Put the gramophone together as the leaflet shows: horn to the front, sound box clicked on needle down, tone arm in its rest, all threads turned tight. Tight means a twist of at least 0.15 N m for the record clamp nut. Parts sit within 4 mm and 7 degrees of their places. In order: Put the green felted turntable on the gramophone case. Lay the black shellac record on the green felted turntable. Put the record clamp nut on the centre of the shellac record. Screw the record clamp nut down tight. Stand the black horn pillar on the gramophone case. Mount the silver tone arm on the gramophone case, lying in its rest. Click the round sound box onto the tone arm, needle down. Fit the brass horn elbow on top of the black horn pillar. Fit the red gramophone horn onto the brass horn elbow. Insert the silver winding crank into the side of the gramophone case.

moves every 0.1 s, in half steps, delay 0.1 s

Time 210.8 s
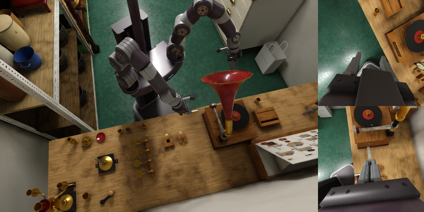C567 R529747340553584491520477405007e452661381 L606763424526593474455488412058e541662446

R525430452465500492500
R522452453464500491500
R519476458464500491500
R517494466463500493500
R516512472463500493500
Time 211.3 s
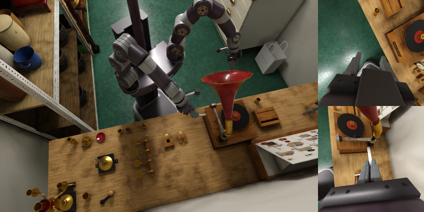C567 R535736328559573466518447417007e452660383 L606763424526593474455488412058e541662446

R513526477462500490500
R512542484462500490500
R510552487463500493500
R511562493463500493500
R510570499463500493500
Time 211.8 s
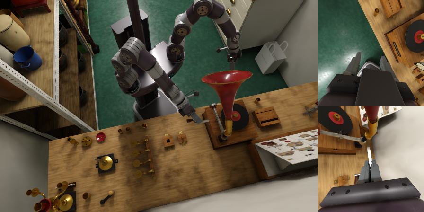C567 R540747324565553445512421440007e463665379 L606763424526593474455488412058e541662446

R509580505463500493500e583570476 Le500498500
R508586509461500492500
R510592515461500492500
R510596519463500493500
R508600523465500494500
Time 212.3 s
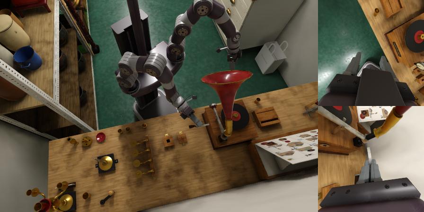C567 R544770327568526432506405469007e487688374 L606763424526593474455488412058e541662446

R506602526465500492500
R505602528467500493500
R506598531469500494500
R504592530471500495500
R501580526474502497500
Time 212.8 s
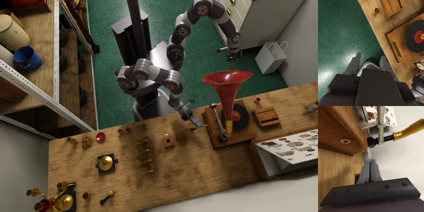C567 R548795334569501428499400497007e503726377 L606763424526593474455488412058e541662446

R499564522480502498500
R497546517488500498500
R497524510
R496508502497500501500
hold
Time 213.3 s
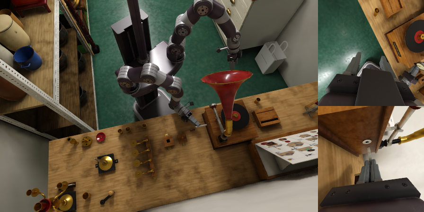C567 R548805338569492428497400508007e505742380 L606763424526593474455488412058e541662446

hold
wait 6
R509498505506498501500
R520498509511496501500
R523496508
R521498507
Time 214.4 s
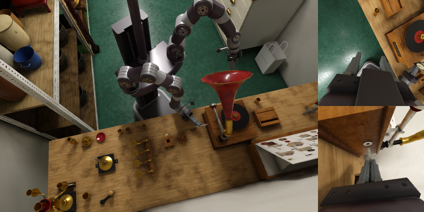C567 R551805338570496428498400504007e505739381 L606763424526593474455488412058e541662446

R528498507
R535498508502500501500
R535498508
R530496508
R516498504
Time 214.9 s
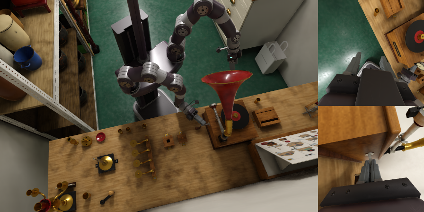C567 R560805340570497428498400503007e507740384 L606763424526593474455488412058e541662446

hold
hold
hold
hold
R497498501498500499510
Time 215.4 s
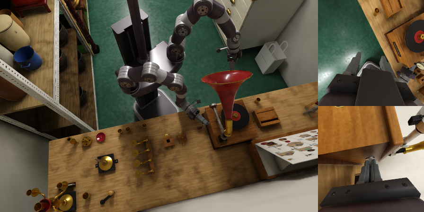C567 R561805341570497429499400503007e507740384 L606763424526593474455488412058e541662446

hold
hold
hold
hold
hold
hold
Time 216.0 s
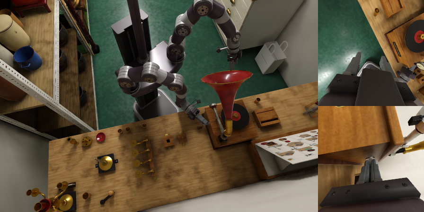C567 R561805341570496429498400503017e507740384 L606763424526593474455488412058e541662446

hold
R495498502
R486498513
R472498521
R459492511
R450486495
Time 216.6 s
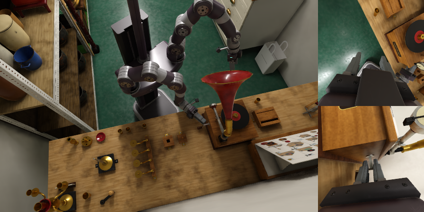C567 R556805343570497429498400503017e507739386 L606763424526593474455488412058e541662446

R450488479
R458494469
R480498466
R503498467
R514498480
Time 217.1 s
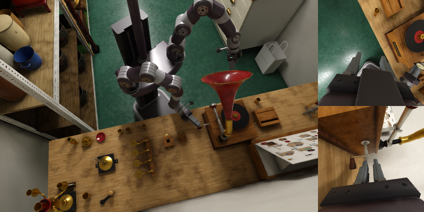C567 R549804336570496429498400503017e504738379 L606763424526593474455488412058e541662446

R519498495
R523498504
R526498508
R524498507
R518498505
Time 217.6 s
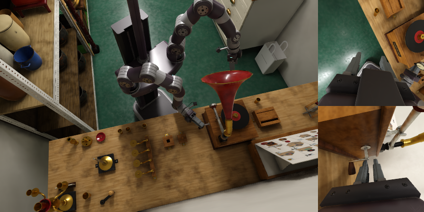C567 R556804336570496428498400504017e506738380 L606763424526593474455488412058e541662446

R510498503
R506498501
hold
R503496502
hold
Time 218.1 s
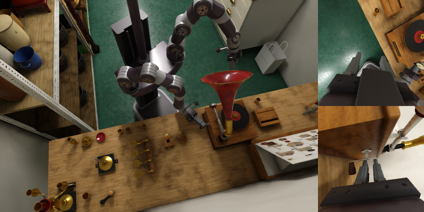C567 R557804336569497428499400503017e506738380 L606763424526593474454488412058e541662446

hold
R482494504501498498503
R461490508501498498516
R438478513500500500500
R425464519500500500511
R425462522
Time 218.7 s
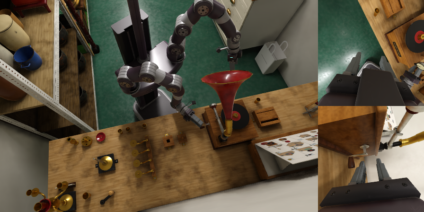C567 R548801339570497429499400503044e504733381 L606763424526593474455488412058e541662446

R435466521498502499506
R450472515
R462478511
R478488506
R490494501
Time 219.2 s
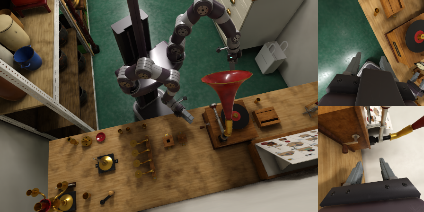C567 R535794343570497428499400503050e501728384 L606763424526593474455488412058e541662446

hold
hold
hold
hold
hold
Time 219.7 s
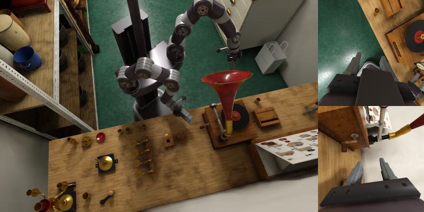C567 R535794343570497428499400503050e501728384 L606763424526593474455488412058e541662446

hold
hold
hold
hold
hold
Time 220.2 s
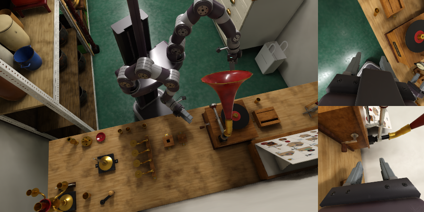C567 R535794343570497428499400503050e501728384 L606763424526593474455488412058e541662446

done
